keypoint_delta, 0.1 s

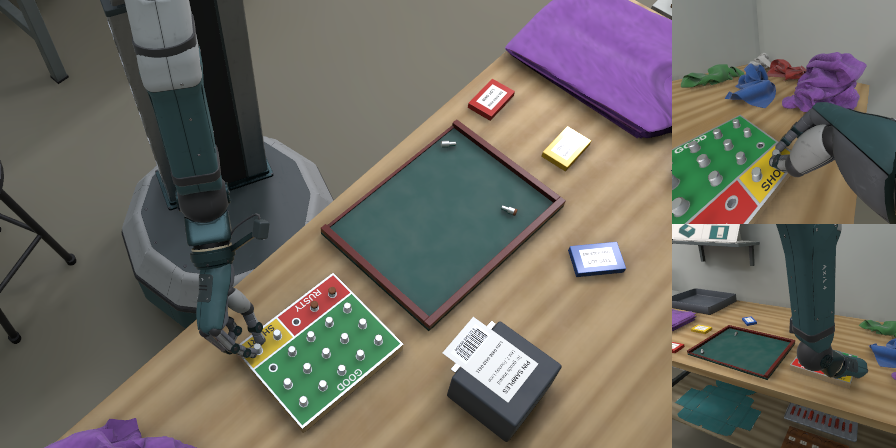R -139 1094 479, 54 79 -30, -48 0 -88, 2, tips 14 33 124, 16 56 125, 7 45 66. Camera 1133, -1 84 54, 100 1 0

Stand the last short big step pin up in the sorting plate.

R500501500498500495502500503t501505499i500496499m500500499
